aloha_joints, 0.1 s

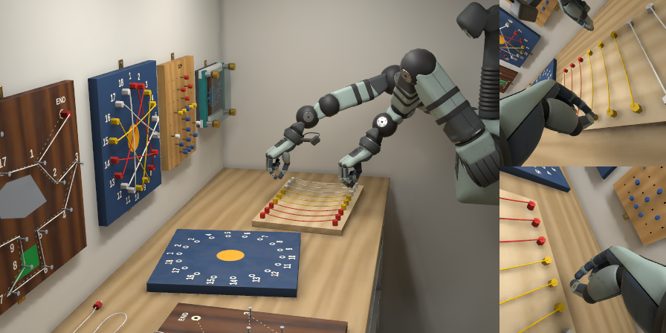R joints 126 -10 27 63 12 -26 -18, 650 31 906, 0 0 -100, 89 46 0, 0, tips 14 31 101, 15 46 102, 5 36 61, -9 34 54. L joints 145 0 59 122 68 -10 47, 430 64 904, 0 1 -100, -89 -46 0, 0, tips 14 -33 101, 15 -42 101, 5 -36 61, -8 -34 54. Torso joints 601. Base. Camera 261 1917 1482, 24 -93 -27, -97 -24 -1
[2.538, 0.006, 1.025, 2.128, 1.181, -0.178, 0.819, 0.00, 0.014, -0.033, 0.101, 0.015, -0.042, 0.101, 0.005, -0.036, 0.061, -0.008, -0.034, 0.054, 2.206, -0.170, 0.479, 1.096, 0.217, -0.455, -0.321, 0.00, 0.014, 0.031, 0.101, 0.015, 0.046, 0.102, 0.005, 0.036, 0.061, -0.009, 0.034, 0.054, 0.601, 0.000, 0.000, 0.000]

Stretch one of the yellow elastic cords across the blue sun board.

[2.508, -0.031, 1.005, 2.096, 1.168, -0.164, 0.840, 0.17, 0.013, -0.021, 0.104, 0.013, -0.058, 0.105, 0.005, -0.037, 0.062, -0.009, -0.034, 0.056, 2.187, -0.175, 0.477, 1.098, 0.208, -0.440, -0.329, 0.17, 0.013, 0.021, 0.104, 0.013, 0.058, 0.106, 0.005, 0.036, 0.062, -0.008, 0.034, 0.055, 0.601, 0.000, 0.000, 0.000]
